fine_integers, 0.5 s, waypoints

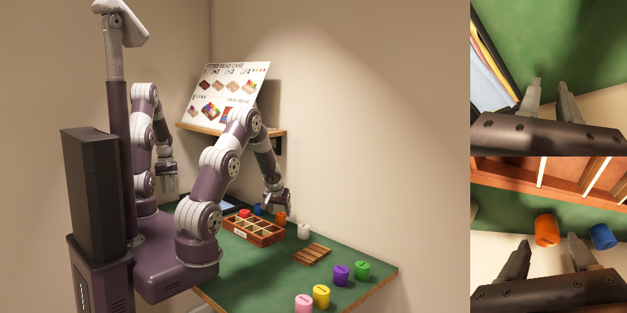R 553 -29 65, 46 22 -86, -43 90 0, 61. L 287 393 102, 3 -3 -100, -86 51 -4, 27. Base. Camera -412 -913 613, 62 75 -24, 77 -64 0
55256,-2934,6464,-5738,25458,1631,6089,28734,39314,10195,-15512,27177,-593,2725,0,0,0

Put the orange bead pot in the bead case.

56020,-2693,4635,-5609,25423,1469,6089,28740,39332,10183,-15518,27184,-578,2725,1,-1,0
